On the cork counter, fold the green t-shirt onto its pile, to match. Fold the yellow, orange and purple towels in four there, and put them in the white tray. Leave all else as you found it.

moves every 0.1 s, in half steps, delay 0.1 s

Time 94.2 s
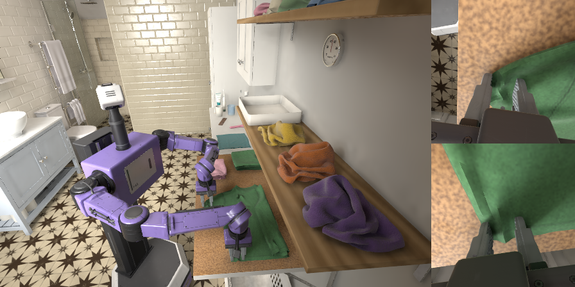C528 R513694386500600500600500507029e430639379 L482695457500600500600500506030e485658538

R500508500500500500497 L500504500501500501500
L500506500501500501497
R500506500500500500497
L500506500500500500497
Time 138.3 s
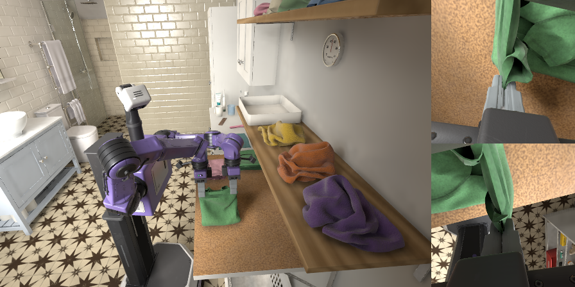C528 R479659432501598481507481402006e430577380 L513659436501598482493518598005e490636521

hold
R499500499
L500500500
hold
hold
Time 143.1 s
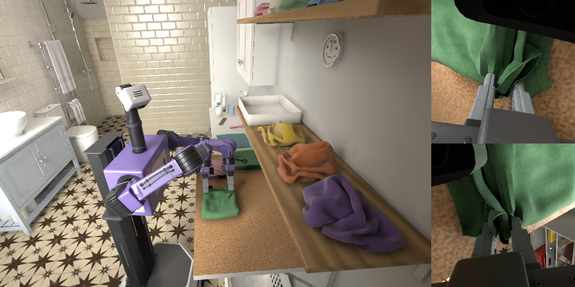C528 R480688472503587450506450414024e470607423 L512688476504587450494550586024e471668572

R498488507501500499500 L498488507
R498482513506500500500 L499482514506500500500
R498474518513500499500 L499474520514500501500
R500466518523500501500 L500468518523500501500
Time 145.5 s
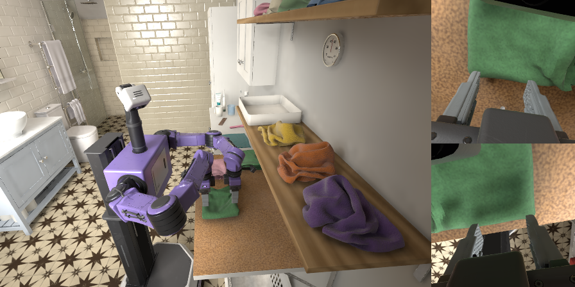C528 R481677441499600501507501400060e456619358 L514677445499600502493498600060e490638521

R500502465 L502502463
R501500486 L502500485
hold
hold
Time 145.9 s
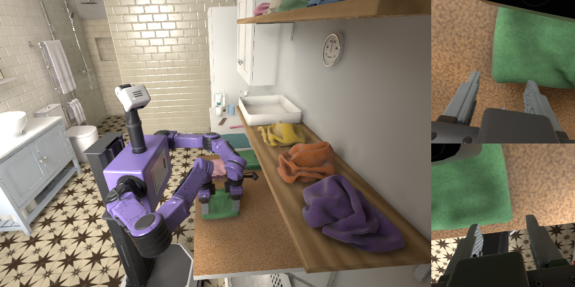C528 R482678434499600505507505400060e452621353 L514678438499600506493494600060e489637514

hold
R499508499500500500492 L500508497500502500492
R499518499 L500518497503502500500
R499530499503500500500 L502530496503500500492
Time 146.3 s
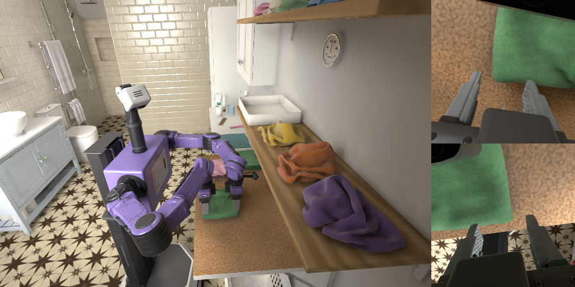C528 R482678434499600505507505400060e452621353 L515678438500600505493495600052e489637514

R500536497503500500492 L502536493503500500500
R499542496 L502542493503500500492
R500542497501500499492e502528493 L500542494
R499544499 L499544499
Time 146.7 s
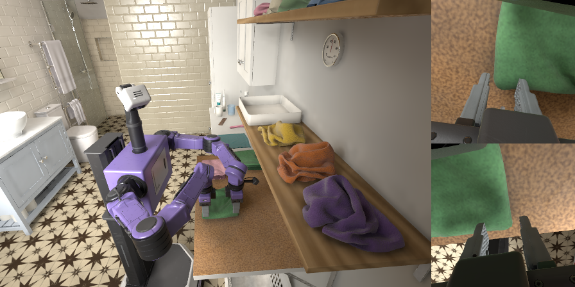C528 R482685434499600506507506400036e452625352 L515685437499600507494493600036e489641512

R500542500 L500542500
R499536501 L501538501
R499528501 L501528501
R500516500 L499516501
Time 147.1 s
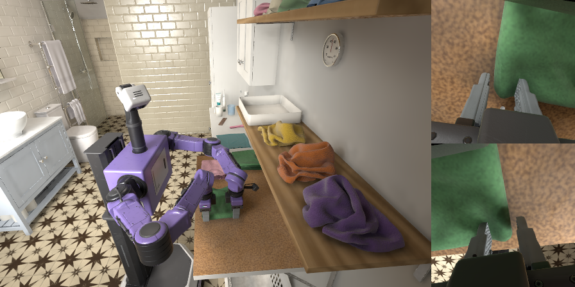C528 R482692434499600506507507400036e453629352 L515692437499600507494493600036e489645512

R500508500
hold
hold
hold
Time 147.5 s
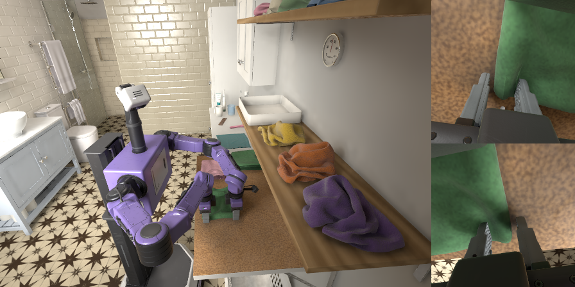C528 R482693434500600507507507400036e453629352 L515693437500600507494493600036e489645512

hold
R500502500500500500493 L500502500500500500493
hold
L501502499500500500493
R500502497499500501493 L500502497
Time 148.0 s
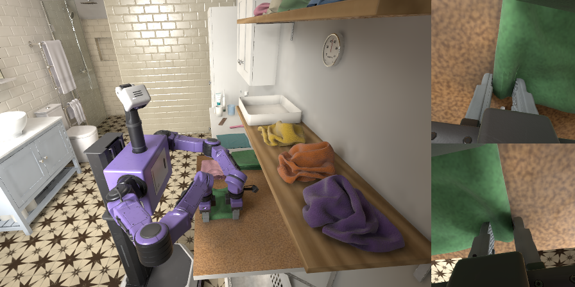C528 R482693434500600507507507400029e453629352 L515693437500600508494492600029e489645512

L500502497500500500493
R500502497499500501493 L500502497
L500504497497500500493
R500504497500500500494
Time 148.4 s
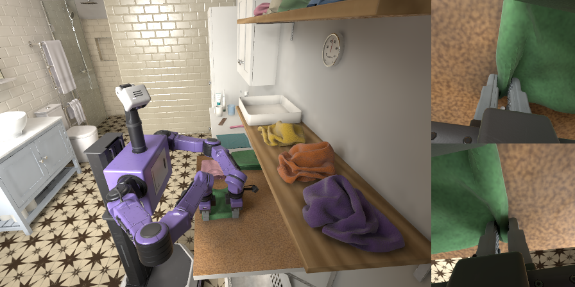C528 R482693434500600507506507400016e453629352 L515693437500600508494492599011e489645512

L501504499500500500496
R501502499500500500496 L501502499500500500500
L500504500500500500497
R501504499499500501497 L500504500
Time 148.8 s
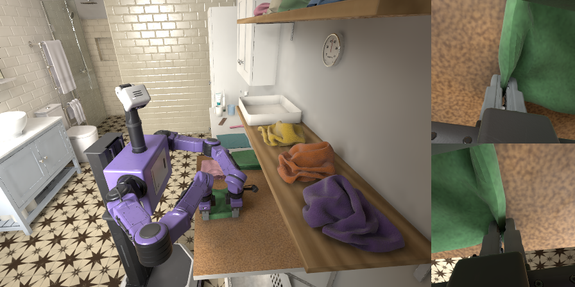C528 R482693434500600507506507400009e453629352 L515693437500600507494493600007e489645512

hold
R500502500 L500502500
L500502500501500501497
R500502500500500500497
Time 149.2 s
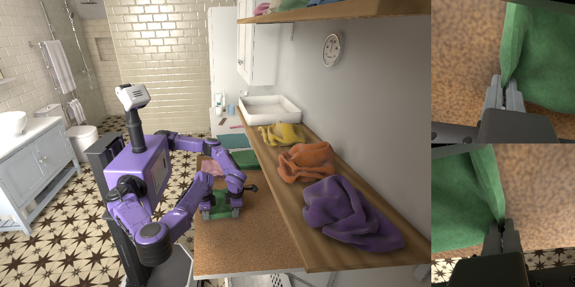C528 R482693434500600507506507400006e453629352 L515693437500600507494493600007e489645512

hold
R500504497500500500504
R500502497
hold
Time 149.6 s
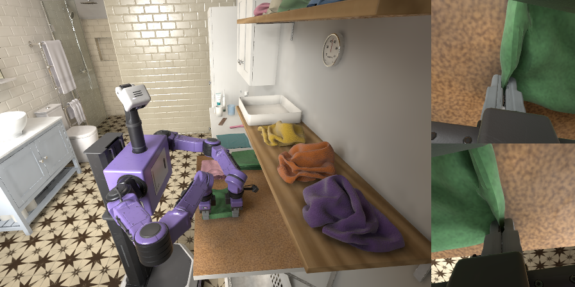C528 R482693434500600507506507400006e453629352 L515693437499600507494493600007e489645512

R500502500
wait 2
R498494507497502500500 L500494503497500500500
R498484515496502501500 L498482507494500500500
R495470521493498501500 L496468517492498500500
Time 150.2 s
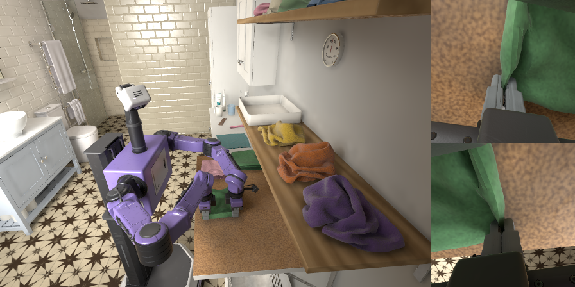C528 R482692434500600507506507400006e453629352 L515692437499600507494493600007e489645512

R494460524490494501500 L493458525490494498500
R490452522489492499500 L491452529490492498500
R492452521490492498500e517464531 L490452531492490500500
R491452517490490498500e513468526 L490452531490490501500
